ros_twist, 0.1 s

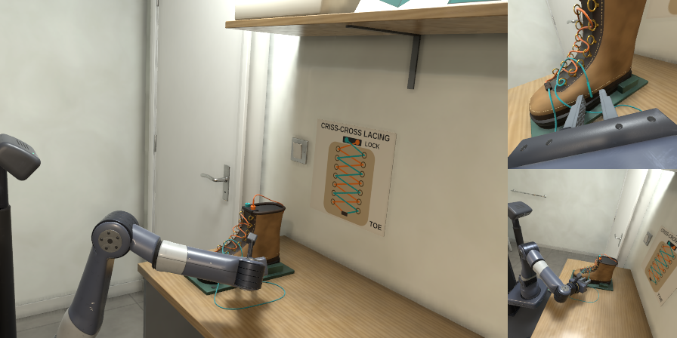R 538 -85 69, 48 82 -31, 87 -45 17, 28. Base. Camera -205 -1167 642, 56 80 -21, 83 -56 6

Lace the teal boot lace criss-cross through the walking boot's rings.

twist: {linear: {x: 0.007, y: 0.026, z: 0.045}, angular: {x: 0.19, y: 0.00, z: 0.59}}
gripper: {position: 0.024}
cmd_vel: {linear: {x: 0.000, y: 0.000}, angular: {z: 0.00}}
